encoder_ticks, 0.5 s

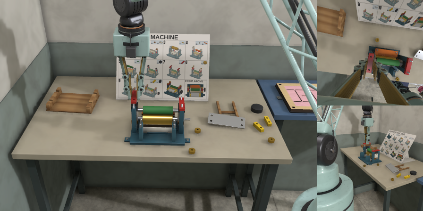R joints 45 35 100 0 45 45, 576 -548 993, 0 0 -100, -100 0 0, 19. Torso joints 98. Base. Camera 468 509 1627, 1 -84 -55, -100 -2 1
2560,2446,3187,2044,2559,2560,19,98,0,0,2048

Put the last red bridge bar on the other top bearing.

2559,2451,3190,2044,2551,2561,10,98,0,0,2048
